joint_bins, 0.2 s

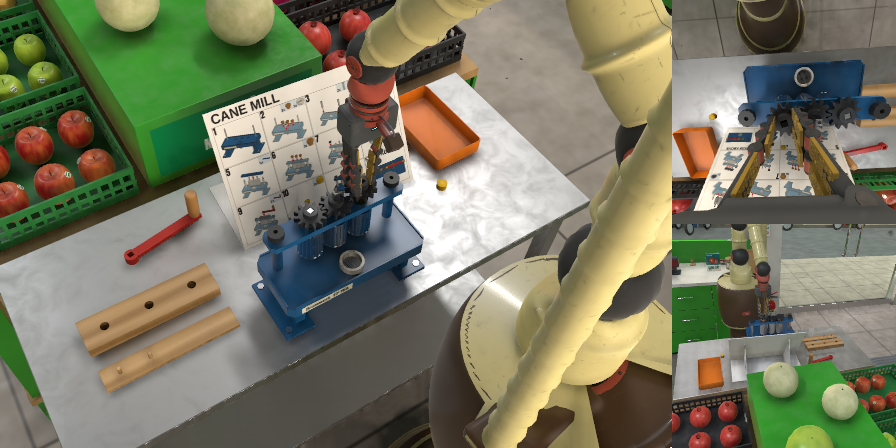R joints -7 3 37 106 0 34 9, 483 59 255, 0 0 -100, 5 100 0, 26. Torso joints 312. Base. Camera -171 591 1233, 48 -36 -80, -56 -83 3

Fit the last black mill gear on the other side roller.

128 129 129 128 128 126 128 2 128 128 128 128
